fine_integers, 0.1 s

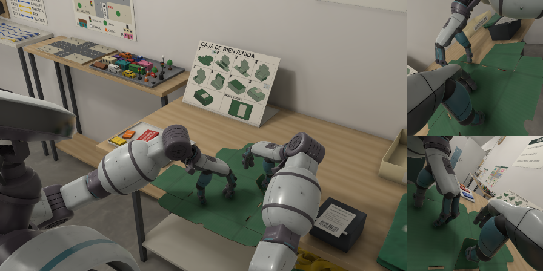R 899 -48 62, 11 27 -96, 30 91 29, 69, tips 21 13 153, 30 102 155, 6 102 155. L 763 23 23, -2 -2 -100, -87 49 0, 66, tips 22 -14 153, 30 -100 155, 6 -100 154. Base. Camera -97 -578 898, 68 51 -52, 60 -80 -1
89913,-4750,6225,4901,30077,4395,6910,2139,1281,15304,2985,10235,15451,578,10227,15460,76273,2344,2278,15680,-26947,156,6569,2160,-1409,15313,2986,-9993,15452,600,-10042,15374,0,0,0

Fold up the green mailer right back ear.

90060,-3382,4095,5069,30289,3463,6237,2157,1821,15305,2988,9962,15451,575,10274,15458,76298,2378,1545,15653,-26868,-86,6764,2153,-1365,15314,3039,-10209,15461,600,-10342,15574,-4,6,0
